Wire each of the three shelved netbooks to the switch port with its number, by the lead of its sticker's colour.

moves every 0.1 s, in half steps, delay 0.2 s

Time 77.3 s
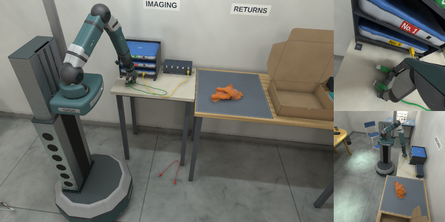C539 R439732606470594483567533566008t519517625i520541616m506540564e418595558

R517500494522558510500
R517502490526560508500
R516504488530558508500
R514506487536554505500
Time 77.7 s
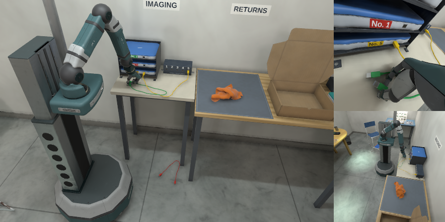C539 R442732606462592512587531538008t519517625i520541616m506540564e420595557

R512506488539550504500
R510508489543544502500
R507506490544536499500
R505506491536528501500
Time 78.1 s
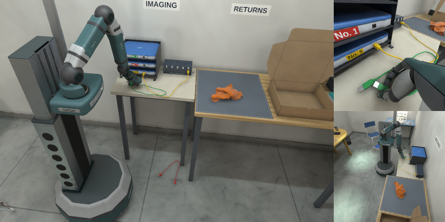C539 R445733605470582549595527513008t519517625i520540615m506540564e423598558

R503506492524522504500
R502504495512512503500
R502500499
R500492500500500500500
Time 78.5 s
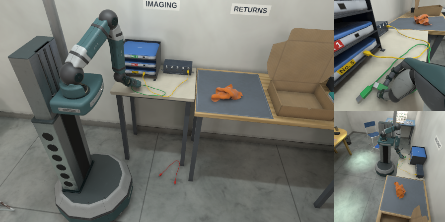C539 R446734604478570568596527502008t519517625i520540615m506540564e426603561

R500484500
R500476500
R500474500
R500478500
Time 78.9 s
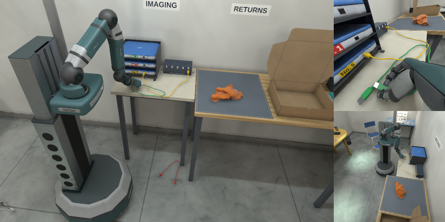C539 R446731604478570568596527502008t518517625i520540615m506540564e425601559

R500484500
hold
hold
hold
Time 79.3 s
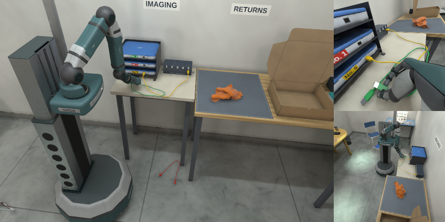C539 R446727604478570568596527502008t518517625i520540615m506540564e423597557

hold
R515474504500502500500
R533452509498504501500
R561444518496506500500
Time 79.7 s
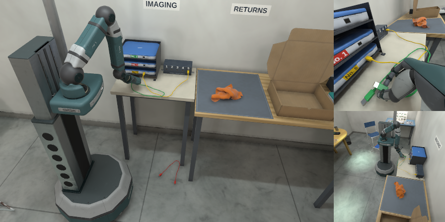C539 R447726605479570568596527502008t518517625i520540615m506540564e423596556

R587452525494508501500
R605460530492510502500
R609466530492508502500
R612474531492508502500
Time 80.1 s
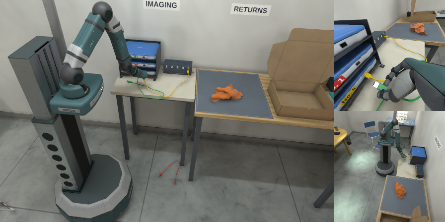C539 R464716610482573566596528495008t518517625i520540615m506540564e423590548

R612484531492508502500
R614498531494506501500
R613510529494504501500
R611522530494504501500
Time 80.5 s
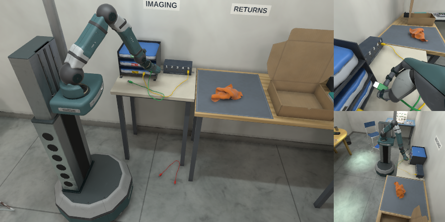C539 R487712617484576563595529489008t518517625i520540615m506540564e430595548

R608532529494504501500
R606540528494504501500
R602544529494502501500
R593542529494502501500
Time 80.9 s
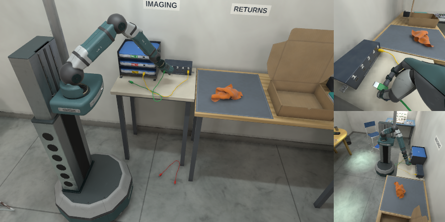C539 R509718623484579559594530485008t518517625i520540615m506540564e440609552

R579536532
R556524534498500501500
R533514533500498500500
R515506528
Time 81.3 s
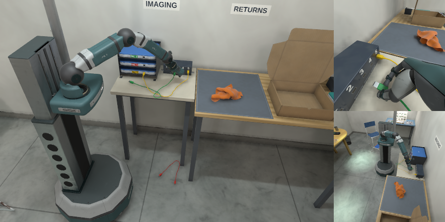C539 R526726631483581556594531484008t518517625i520540615m506540564e448628556

R507502519501498497500
R503500512
R502500508
R501498506500500500500
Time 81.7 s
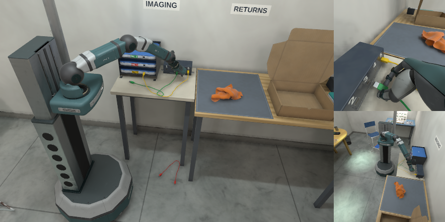C539 R527726635483581556594530485008t518517625i520540615m506540564e449634557

R500498504
R499500503
hold
hold
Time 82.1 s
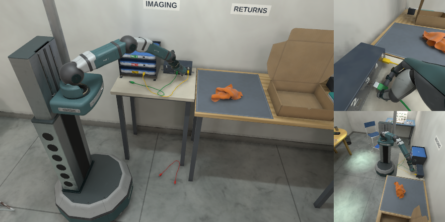C539 R528726636483581556594530485008t518517625i520540615m506540564e449635558

hold
R498500505500498500500
R498500510
R498500510
R501500506
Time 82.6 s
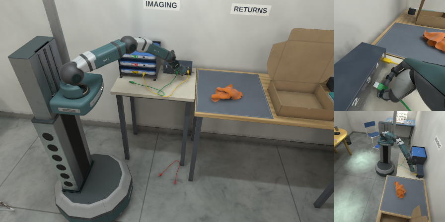C539 R527726637482581556594530486008t518517625i520540615m506540564e448636558

R501498506
R501498506
R501498506
R503500505500498500500
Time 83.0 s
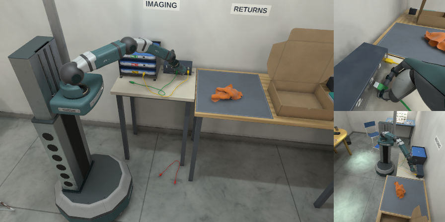C539 R527726638482581556594530486008t518517625i520540615m506540564e448638559

R501498506
R501498506
hold
hold
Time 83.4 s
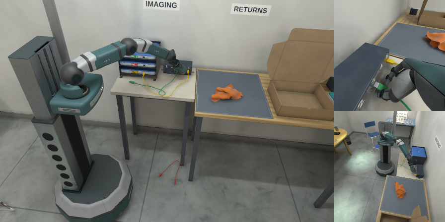C539 R528726639482581555594530487008t518517625i520540615m506540564e448639559

hold
R501496506
R500496509
R501496511
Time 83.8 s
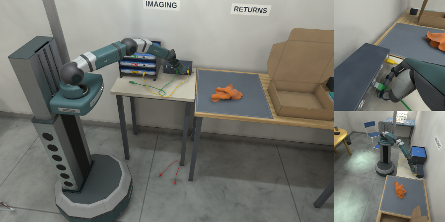C539 R528726640482581555594530487008t518517625i520540615m506540564e448639559

R502498508
R502498508500498500500t506506499i500502502
R502500508t510508499i500504503
R502502508t513509499i499504503
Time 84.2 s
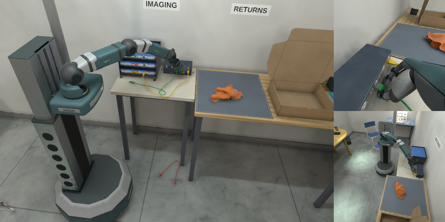C539 R528725641481581555595530488009t519517625i520541616m506540564e448641559

R503502501t511509499i499502501
R503500496t508508499i500499498
R503500496t505507499i501495496
R503498496t501506499i500492494
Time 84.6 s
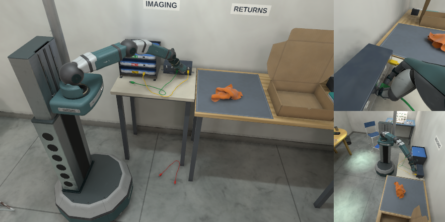C539 R527726642481581555595530488009t524519625i520545618m506540564e448642560

Rt498505499i498490493
Rt498504500i498488492
Rt497505500i498487492
Ri499488493
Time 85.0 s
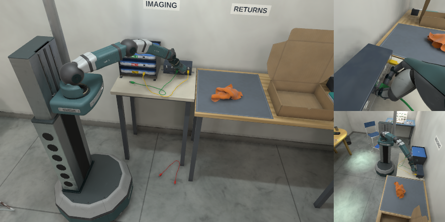C539 R528725642481581555595530488009t523517625i521541615m506540564e448641560

Rt498508499i501490494
R499498498500500500500t498510499i501492495
Rt498512499i500495496
hold
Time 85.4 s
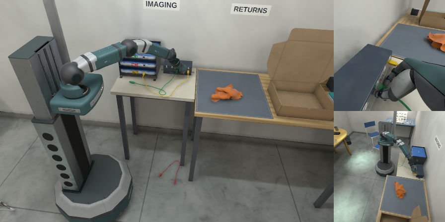C539 R528725642481581555595530488010t523515626i520539615m506540564e448641560

hold
hold
Rt499499500i500502501
Rt499482498i501503501
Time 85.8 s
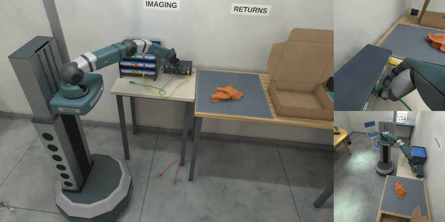C539 R528725642481581555595530488009t523516626i520540615m506540564e448641560

Rt500477498i501504501
Ri501502501
Rt499496499i500499500
Rt498507500
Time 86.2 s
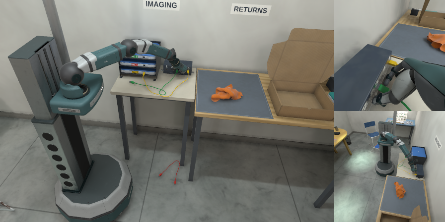C539 R528725641481581555595530488031t523496624i521544617m506540564e448641559

Rt498510500
R500500500t499508501
Rt499504500
hold
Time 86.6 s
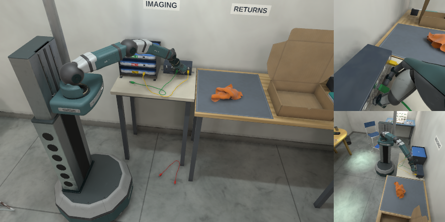C539 R528725641481581555595530488022t521504624i521542616m506540564e448641560

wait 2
R502498495
R503496488500502500500
R500496476500504500500
R498498468500504500500
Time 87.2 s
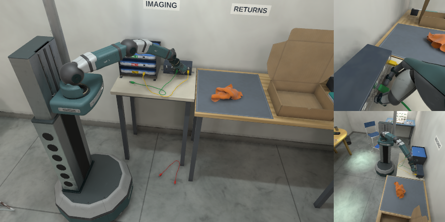C539 R528725640482581555594530487020t520506624i521542616m506540564e448640559

R495500471
R494500478
R495502489
R497500495
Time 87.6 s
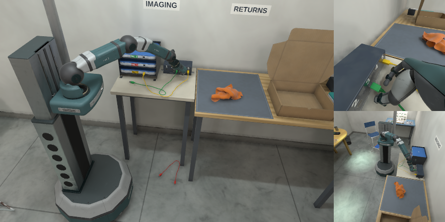C539 R528725635483581556594530486020t520506624i521542616m506540564e449634557

hold
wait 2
R495500503
R489500505
R490500507
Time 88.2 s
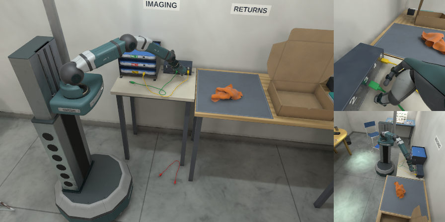C539 R527725634483581556594530486020t520506624i521542616m506540564e448633557

R495500509500498500500
R501500511
R501500511
R500500509
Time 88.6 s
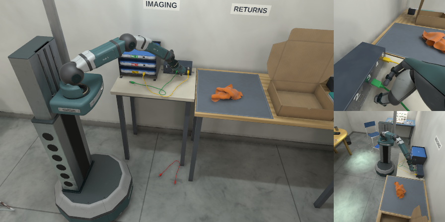C539 R526725636482581555594530486020t520506624i521542616m506540564e448633558

R501498511i499500500
R502498514500498500500i500502501
R501498515i499504503
R500498518i500506504
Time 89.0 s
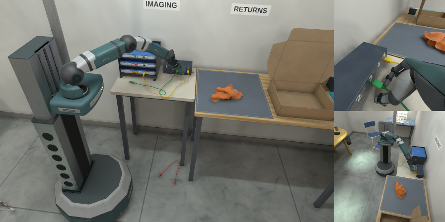C539 R526725637482581555594531486019t520506624i520539614m506540564e448635558

R500498518i500507505
R501500515i502506504
R501500515
R499500507i502504504
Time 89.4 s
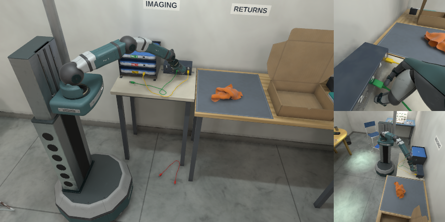C539 R526725638481581555594531487020t520506624i520542616m506540564e448636559

R496500500
R496500500i501503504
Ri500500502
R500504504500500500500i499497499
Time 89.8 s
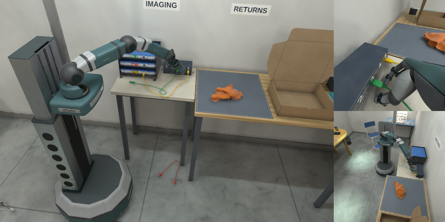C539 R526725637482581555594530487021t520506624i521544618m506540564e448634558

R500504504i499495496
Ri499495495
Ri499496495
Ri499495495
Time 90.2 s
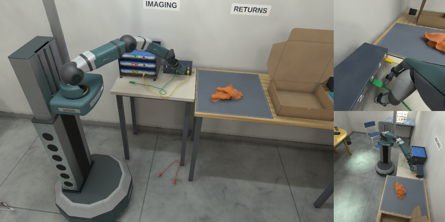C539 R526725637482581555594530487020t520506624i521542617m506540564e448635558

R502494499i499495494
R503488492t500501500i499493495
R500476471497500499500i500493497
R492464451493496499500i500499502
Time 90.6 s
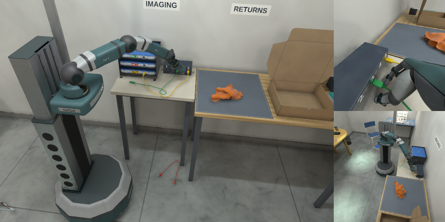C539 R526725638482581555594530487019t520506624i520540613m506540564e448634558

R487454429481482498500i500504504
R479452417469466499500i500505504
R474456417461454501500
R471462423461446503500i500502501
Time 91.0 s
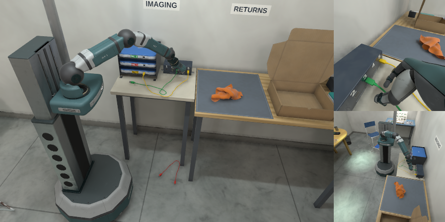C539 R524717626479586546596528492018t520506624i520538614m506540564e447620552

R471470428462444504500
R469478429465442505500
R469486429466440507500
R469490429469440510500
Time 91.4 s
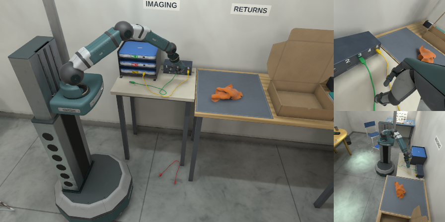C539 R518710609467594511593531520019t520507624i520541616m506540564e445611547

R469496429472440511500
R468500427475440512500
R465504426477438513500
R465508426480438514500
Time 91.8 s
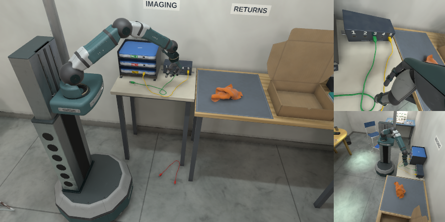C539 R511709592464590477576543549019t520506624i520541616m506540564e445607544

R464512424483438515500
R463514422485438516500
R463516420487438519500
R461520421490438520500
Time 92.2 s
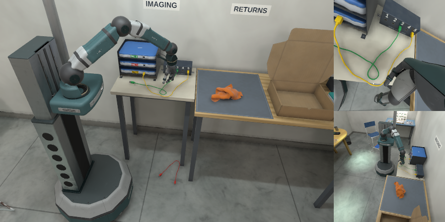C539 R504710576473582451544557570019t520506624i520541616m506540564e445603540

R461524421492438521500
R460530419495438522500
R459542418498438523500
R461554421500440524500
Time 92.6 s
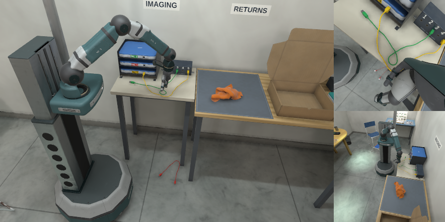C539 R496715558487576436501565576019t520506624i520541616m506540564e445601536

R463570427503442525500
R467584434507446523500
R472586445508456521500
R478578457508464516500
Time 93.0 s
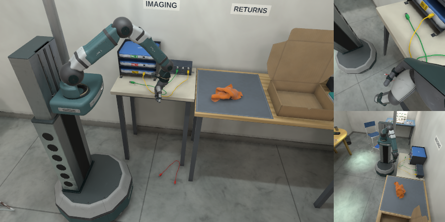C539 R489727542502576435459560569019t520506624i520541616m506540564e451606533

R484562470506474513500
R488546479504482509500
R493524490503490505500
R498508496
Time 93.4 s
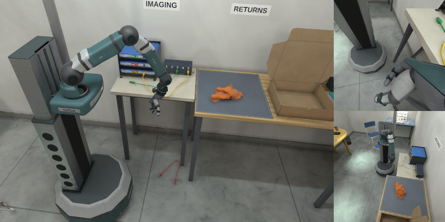C539 R485743533508580440437551559019t520506624i520541616m506540564e456615532

hold
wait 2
R500502500
R500508500e500508500
R500516500e498516501
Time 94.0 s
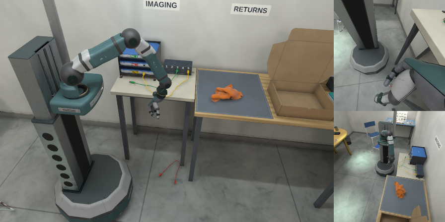C539 R484745533509580441434549557019t520506624i520541616m506540564e457616532

R500524500e497522499
R500528500e497528499
R500534500e500534500
R500542500e500538500
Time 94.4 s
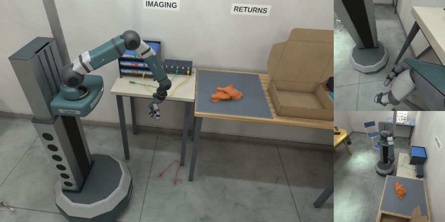C539 R484749533509580441435549557019t520506624i520541616m506540564e457621532

R500548500e503544501
R500548500e503546501
R500544500e500542500
R499544498e500542500
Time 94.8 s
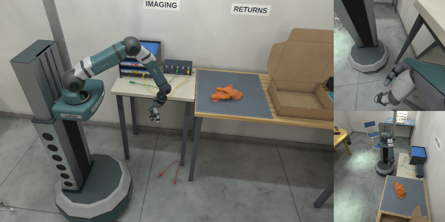C539 R484758533509580441434549557019t520506624i520541616m506540564e457630532

R499542498e500540500
R500538500e500536500
R500534500e498534501
R500536500e497534499
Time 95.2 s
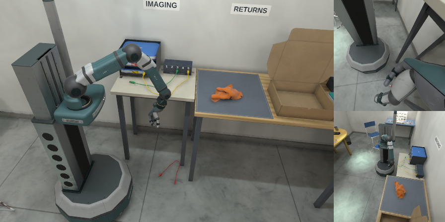C539 R484768533509580441435549557019t520506624i520541616m506540564e457638532

R500540500e497538499
R500542500e500542500
R500542500e500540500
R500540500e500538500
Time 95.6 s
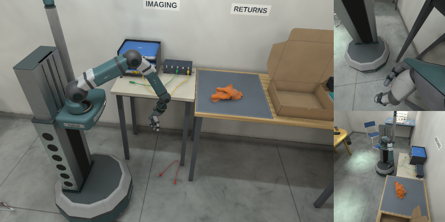C539 R484776533509580441434549557019t520506624i520541616m506540564e457647532

R500536500e497536499
R500540500e497540499
R500544500e500544500
R500544500e500542500
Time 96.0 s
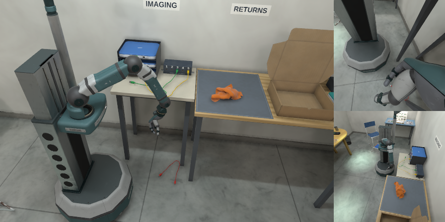C539 R484783533509580441435549557019t520506624i520541616m506540564e457655532

R500542500e500540500
R500538500e499538498
R500542500e500540500
R500538500e499538498
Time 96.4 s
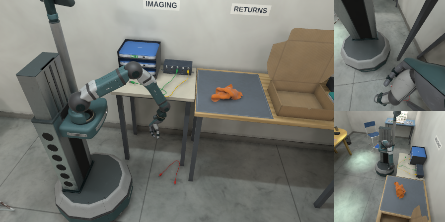C539 R484793533509580441434549557019t520506624i520541616m506540564e457664532

R500538500e497538499
R499542498e499542498
R500548500e500546500
R500544500e500544500
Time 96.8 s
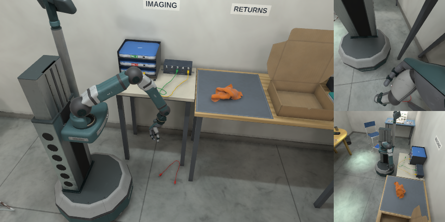C539 R484801533509580441435549557019t520506624i520541616m506540564e457673532

R500544500e500542500
R500542500e500540500
R500540500e500540500
R500538500e497538499
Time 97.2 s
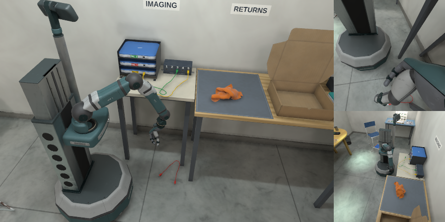C539 R484812533509580441435549557019t520506624i520541616m506540564e457682532

R500544500e499542498
R500546500e500544500
R500542500e500542500
R500540500e499540498
